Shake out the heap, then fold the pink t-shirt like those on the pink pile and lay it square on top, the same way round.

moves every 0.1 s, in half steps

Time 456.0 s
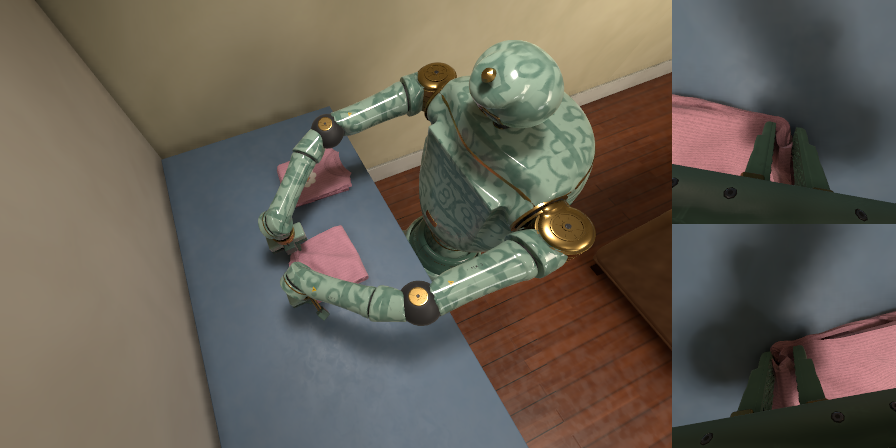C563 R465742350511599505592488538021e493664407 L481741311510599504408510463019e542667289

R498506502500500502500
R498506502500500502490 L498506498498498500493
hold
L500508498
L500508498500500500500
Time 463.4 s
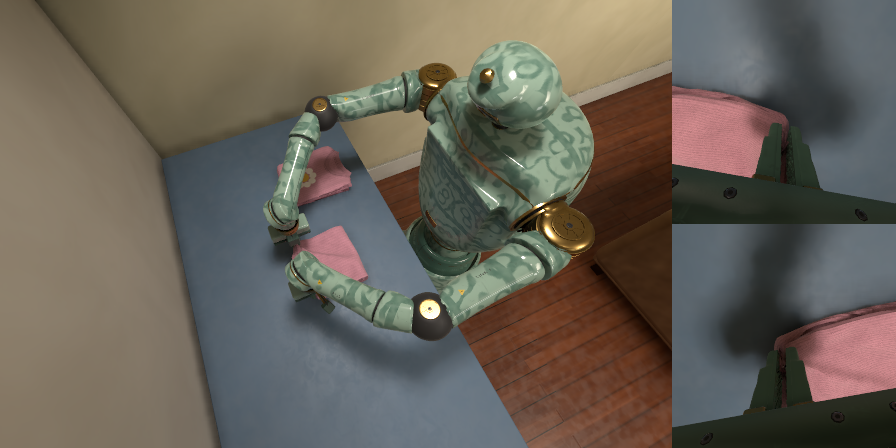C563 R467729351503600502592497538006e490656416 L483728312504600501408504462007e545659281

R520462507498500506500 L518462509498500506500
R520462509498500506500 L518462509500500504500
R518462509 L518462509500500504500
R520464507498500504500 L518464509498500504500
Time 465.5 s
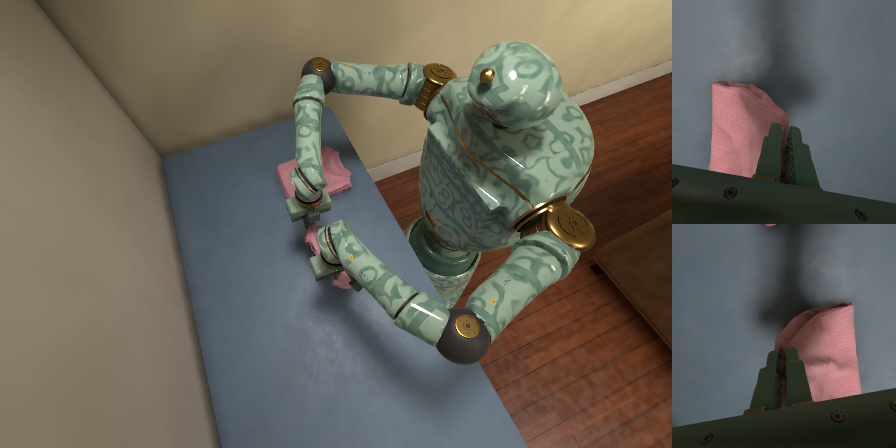C563 R479706356491600497592510538006e489637430 L495705317491600496408490462007e553641269

R518462509498500506500 L520462509498500506500
R516462507498500506500 L516460509498500506500
R512460504496500506500 L514460504498500508500
R508460504496500506500 L510460504498500508500
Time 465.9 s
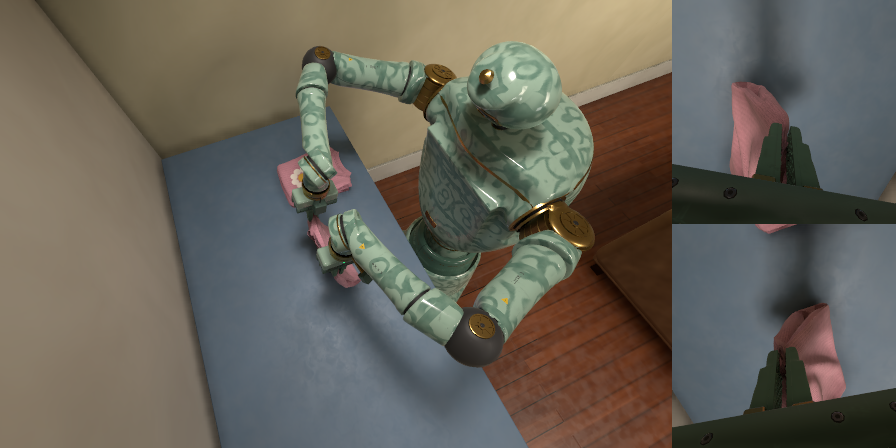C563 R482698358486599494591515538006e490632433 L499698318486599494409485462007e555635268

R506460502498500506500 L504460502498500506500
R502458502498500508500 L500458500496500506500
R500458500498500508500 L498458500496500508500
R498458500496500508500 L500458500496500508500
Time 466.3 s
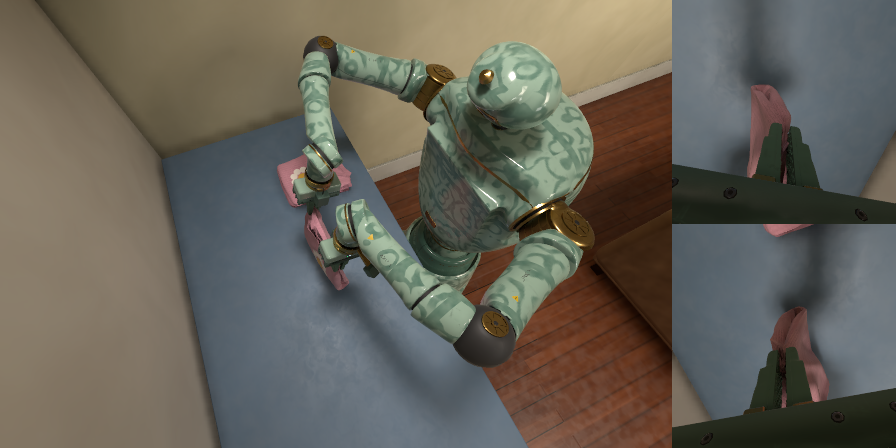C563 R483690358481598492591520537006e492627435 L499689319481598492409479463007e557629268

R498456498496500508500 L498456500498500508500
R498458500498500508500 L498458500498500508500
R498464500498500506500 L498464500498500506500
R498472500498500506500 L498472498498500506500
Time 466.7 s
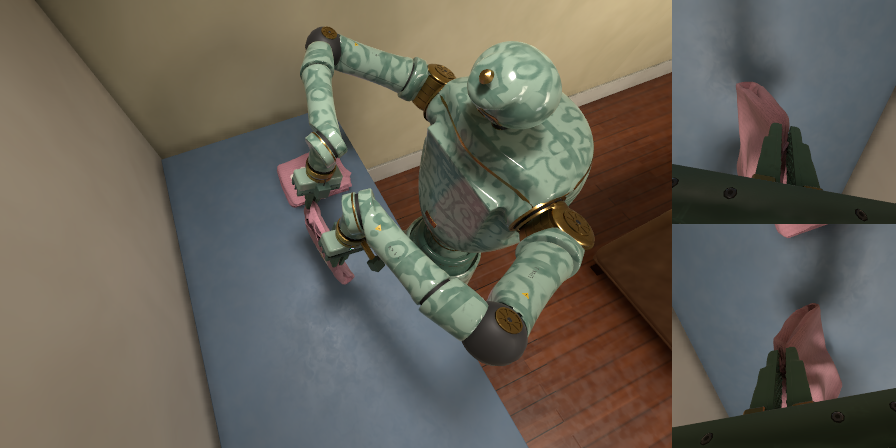C563 R482682358476597490589526537006e493622436 L499681318476597490411474463007e558624268

R498480500 L498480500498500504500
R500488498 L500488500
hold
R502498500
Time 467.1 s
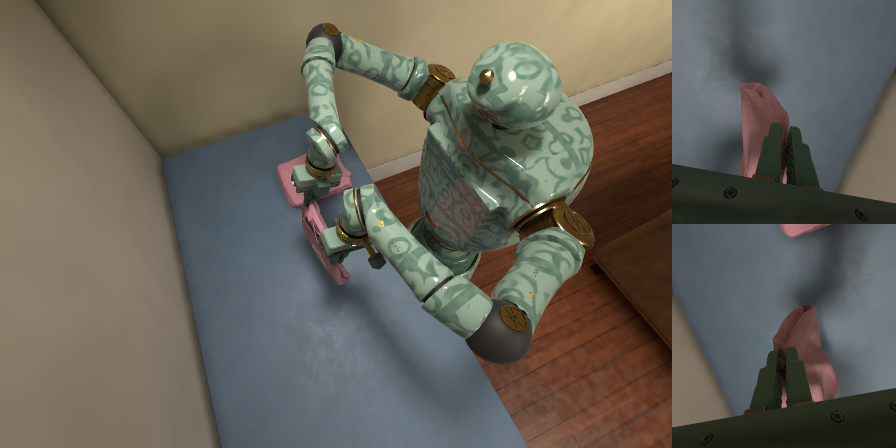C563 R482679358475596489589527537006e494621436 L498678318474596489411472463007e559623268

hold
hold
B499499493
B497497480
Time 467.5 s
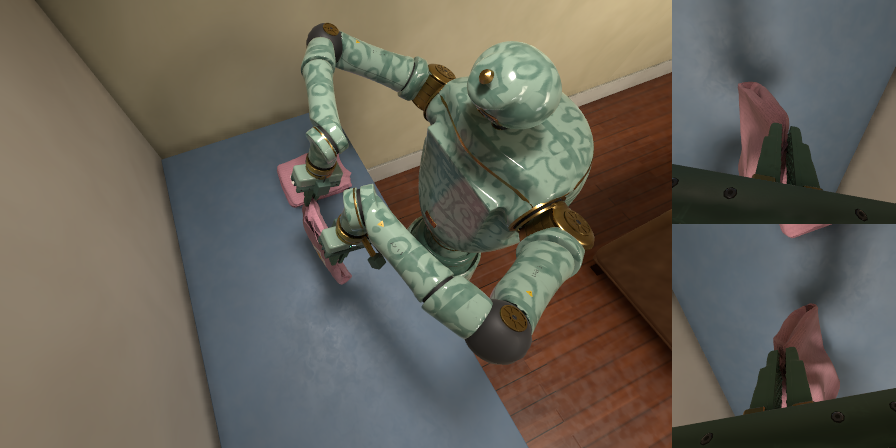C563 R482679358475596490589527536006e494621437 L498678319474596490411472464007e558623269

B494494464
B491492450
B488490438
B487489431
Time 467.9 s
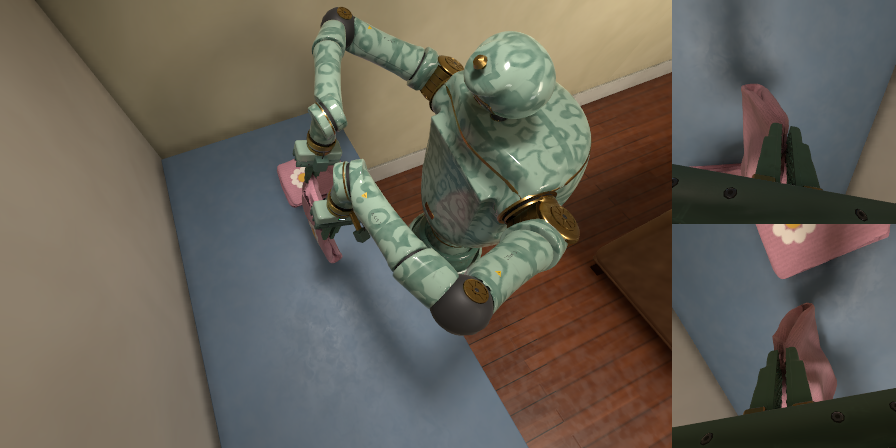C563 R481679380474596493593527524006e505621456 L492678339473596493407473476007e546623281

B487489426
B487489425
B487489428
B488489436
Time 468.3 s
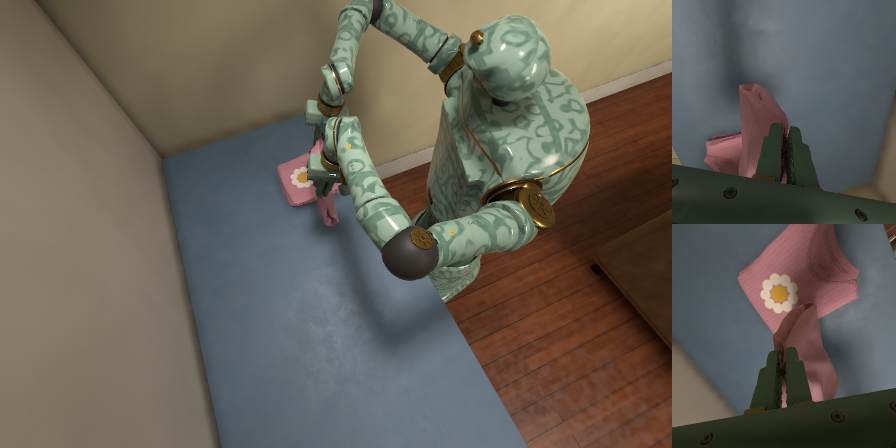C563 R487679413473596499596527504006e526621483 L489678370473596499404472496007e529623303

B490491446
B493493459
B496496474
hold
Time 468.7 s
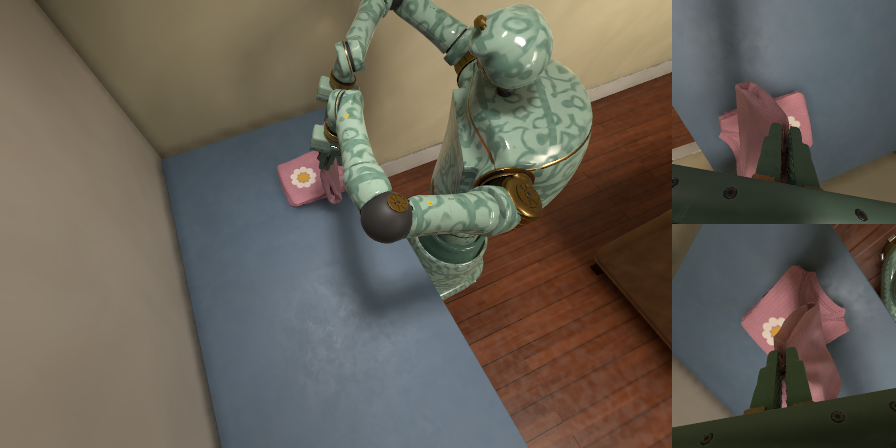C563 R494679432473596502596527492006e541621496 L491678389472596502404472508007e522623317

hold
hold
hold
hold
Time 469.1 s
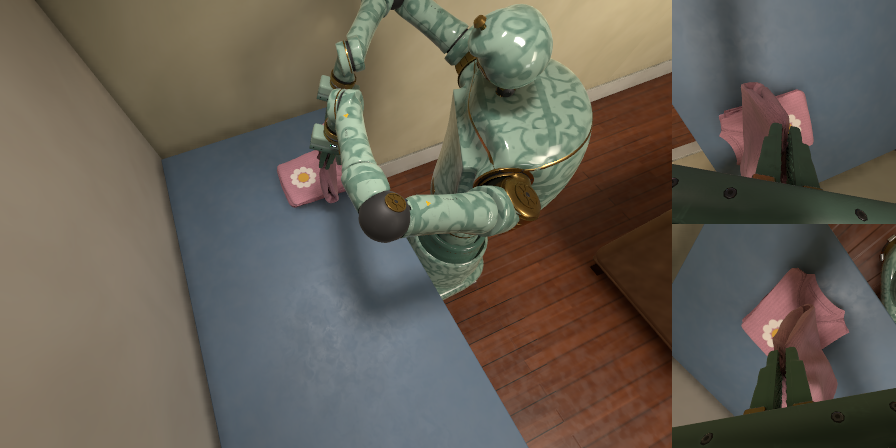C563 R494679432473596502596527491006e541621496 L491678390472596502404472508007e522623317

hold
hold
hold
hold
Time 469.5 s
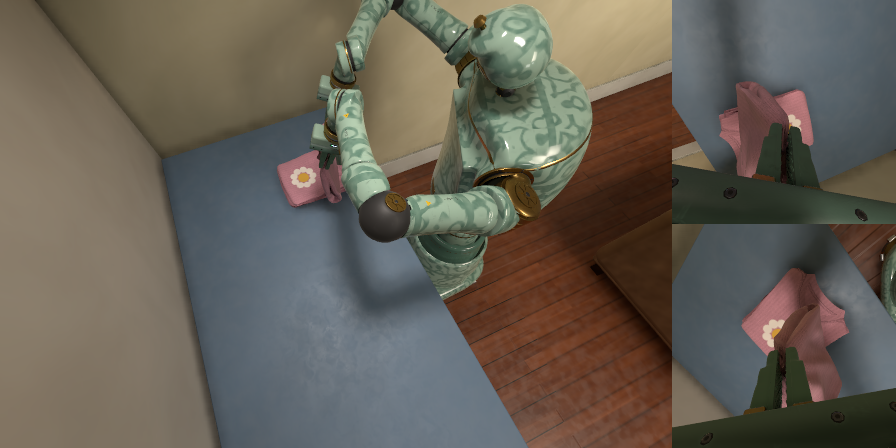C563 R494679432473596502596527492006e541621496 L491678390472596502404472508007e522623317

hold
hold
hold
hold
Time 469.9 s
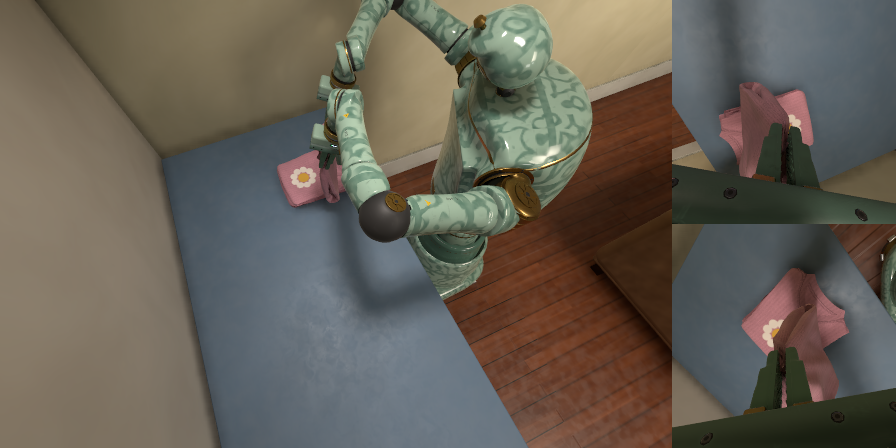C563 R494679432473596502596527492006e541621496 L491678390472596502404472508007e522623317

hold
hold
hold
hold
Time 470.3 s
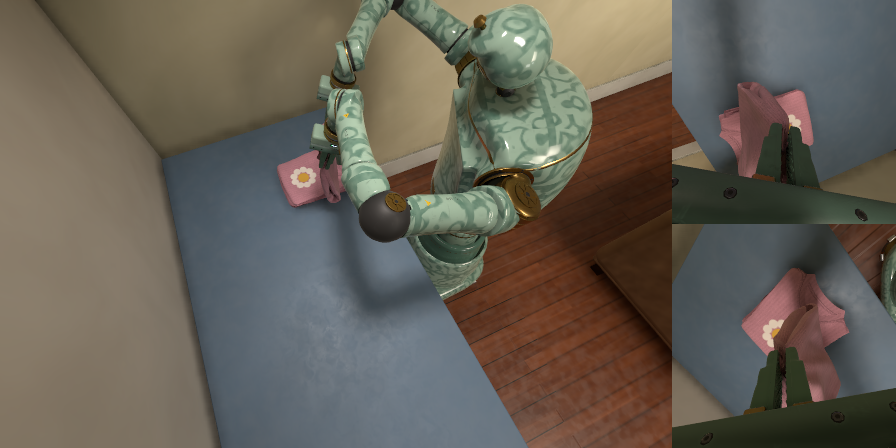C563 R494679432473596502596527492006e541621496 L491678390472596502404472508007e522623317

hold
hold
R492498500500498502500 L496498500500498502500
R482496501500494502500 L490496500500494502500
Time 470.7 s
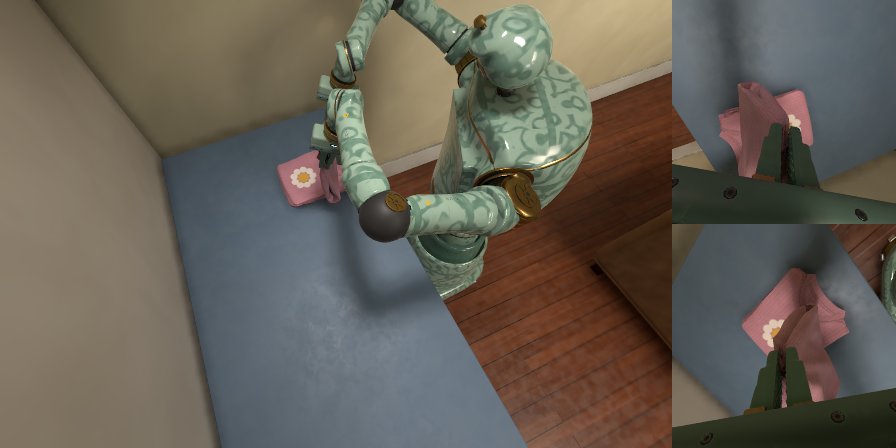C563 R494679432472596502596528492006e541621496 L490678390472596502404472508007e522623317

R470496501500492504500 L484496499500492504500
R460496501500490504500 L478494499500490504500
R452496500500486506500 L474494501500486506500
R448496500500484506500 L470494501500484506500
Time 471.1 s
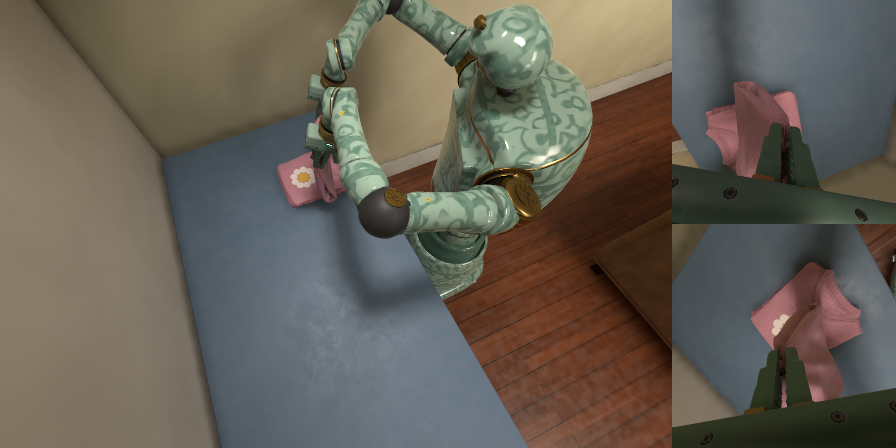C563 R486678432470595500595530500006e539624495 L486678390470595500405470500007e521622319

R446496502500486508500 L470496501500484506500
R446496500500486508500 L468496499500486506500
R446496498500484508500 L468498499500486508500
R446498498500484508500 L468498499500484508500
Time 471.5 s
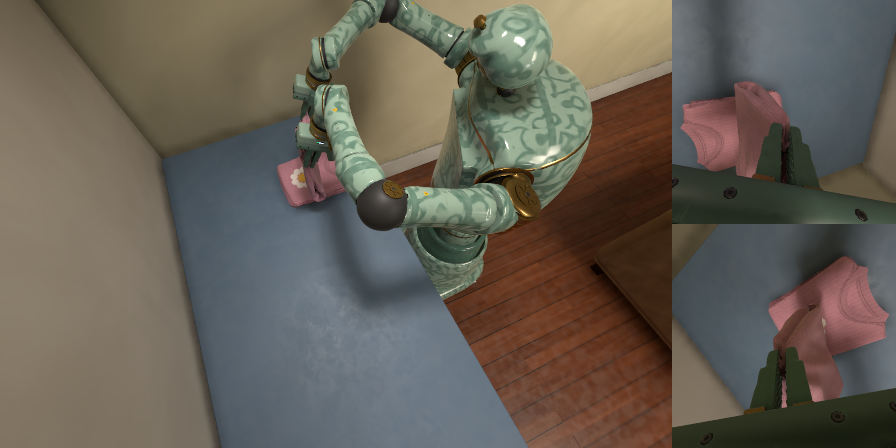C563 R474678432466594496594534510006e536629493 L479677390466594496407466490007e521622323

R446496496500486508500 L468498499500484508500
R448498494500486508500 L468498499498486508500
R448498494498486510500 L468500497498488508500
R448502494498486510500 L466502499498488510500
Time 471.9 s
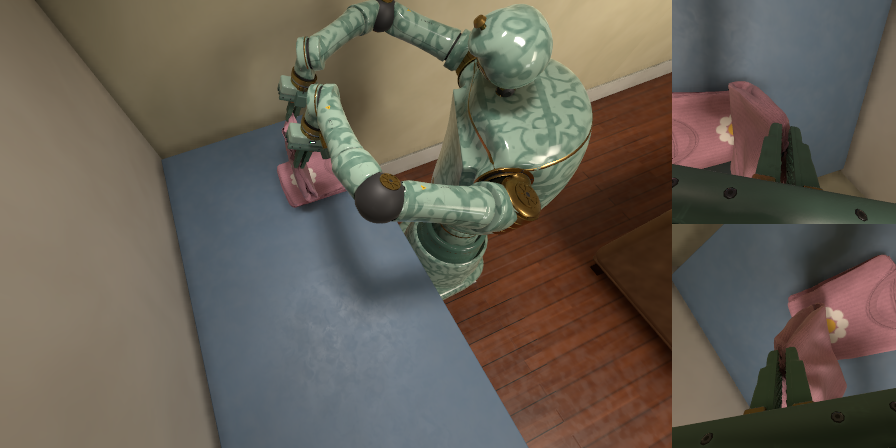C563 R463678431462592492590539519006e533633489 L472677389462592491410461481007e520622327

R446504496498488512500 L466504499498488510500
R446506494498488512500 L466506497498488510500
R446508492496488512500 L466508497498488510500
R448512492496488510500 L466510497498488510500
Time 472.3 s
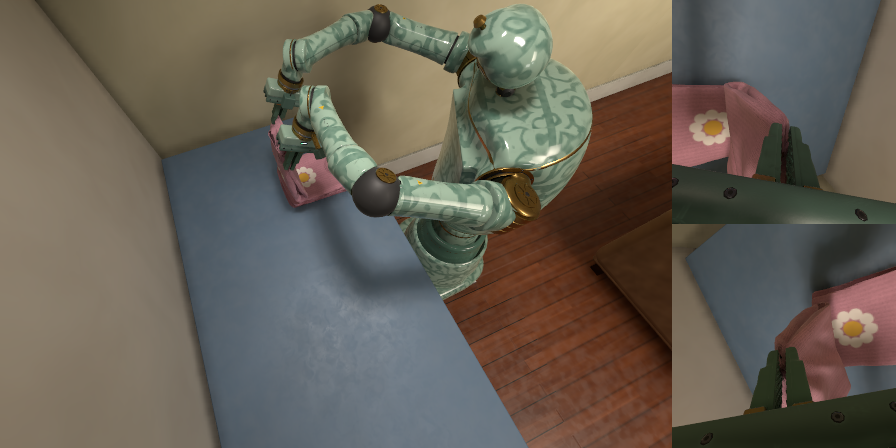C563 R452680430457589486585545526006e530638485 L464679389457589486415455474007e519624331

R448512492498488512500 L466514499496488510500
R448514490498488512500 L464514497496488512500
R452514490498490510500 L468514497498490510500
R456512493498490510500 L470512497498490510500
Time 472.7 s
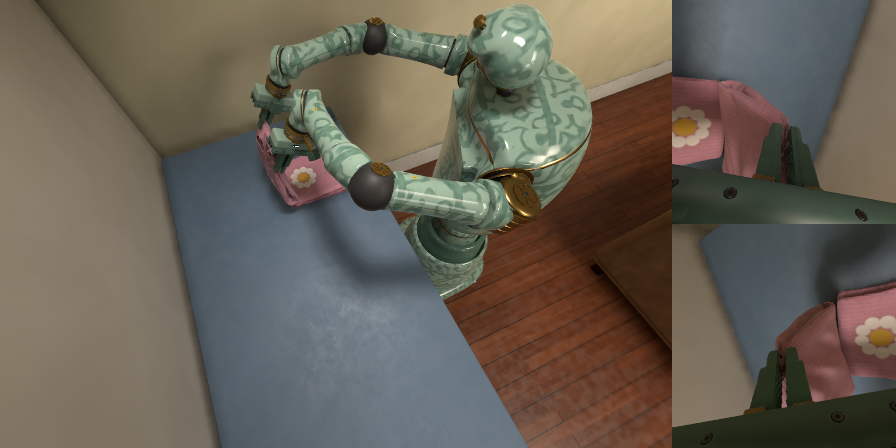C563 R441683428453586480580551532006e527644478 L457682388453586480420449468007e518627336

R466510493498492508500 L478510497498492508500
R476506495498496506500 L484508499500494506500
R488502496500498504500
hold
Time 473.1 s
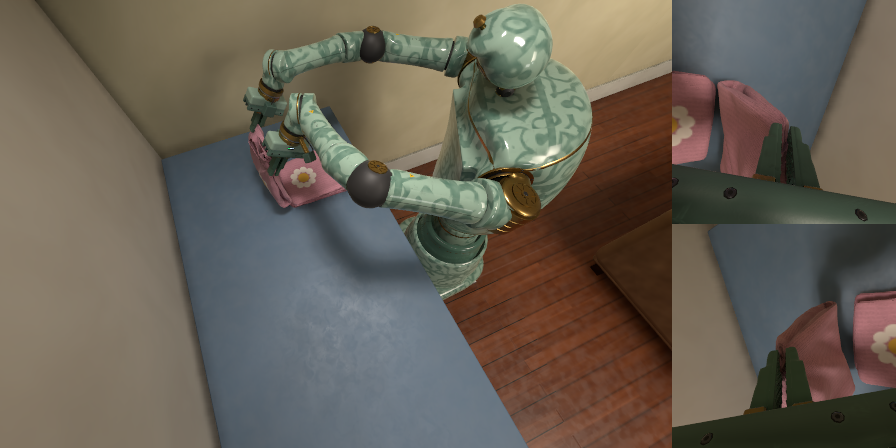C563 R435685427451584478577554535006e526646473 L453684388451584477424446465007e517629338

R502498500500500502500
hold
hold
hold
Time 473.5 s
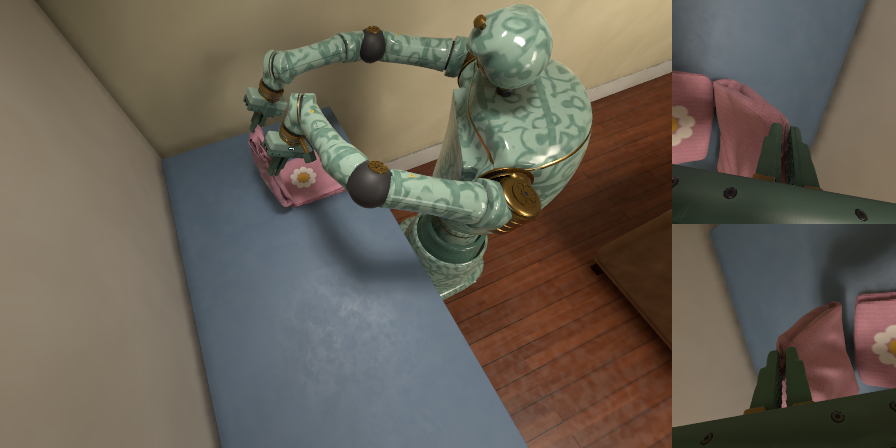C563 R435685427450584478576554535006e526646474 L453684388450584478424446465007e517629338

hold
hold
hold
hold
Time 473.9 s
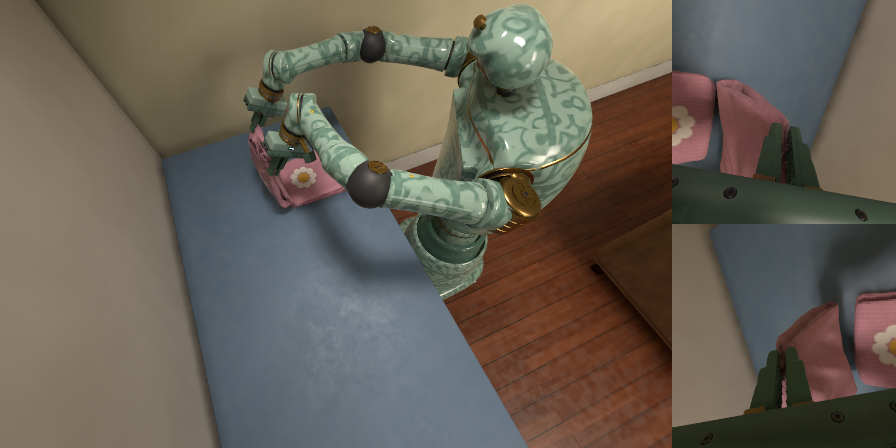C563 R435685427450584478576554535006e526646474 L453684388450584478424446465007e517629338

hold
hold
hold
hold
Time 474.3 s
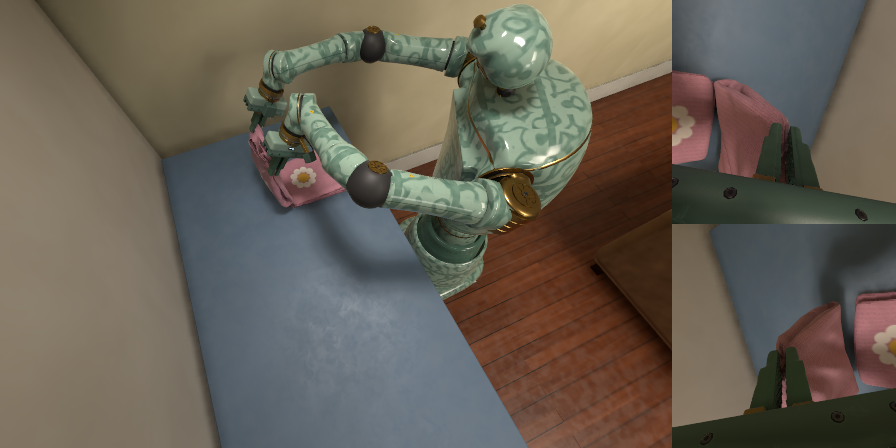C563 R435685427450584478576554535006e526646474 L453684388450584478424446465007e517629338

R494502496 L494502496
R488506492500498502500 L488508492498498502500
R484512489 L484516489
R484518491498500504500 L486522494498500504500
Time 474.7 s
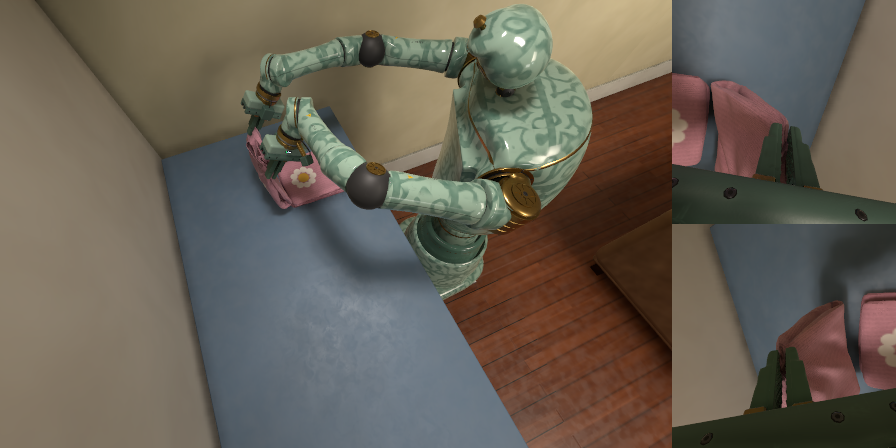C563 R433687426450584477576555535006e526647470 L451687387450583476424445465007e517630339

R492530496498500506500 L492530496
R504536500 L504534500498500506500
R514526506498500506500e507510538 L514526504498500506500
R524512511498500506500 L524512509498500506500
